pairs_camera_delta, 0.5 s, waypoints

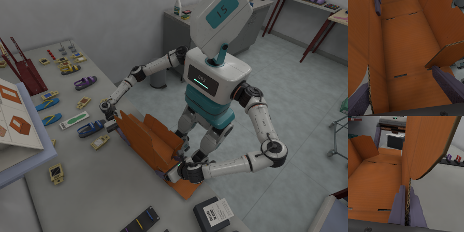R -248 152 983, 60 78 -19, -76 47 -45, 5. L -38 257 913, -48 12 87, 75 -47 47, 114. Base. Camera 1730, 6 -65 -76

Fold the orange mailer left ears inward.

R: position x=-2 y=+5 z=+3 rotation rx=+0.0 ry=+0.8 rz=+1.2 grip=-4 | L: position x=-13 y=-34 z=-7 rotation rx=+0.2 ry=+2.8 rz=+3.0 grip=-33 | base forward=+0 left=+0 turn_left=+0.0
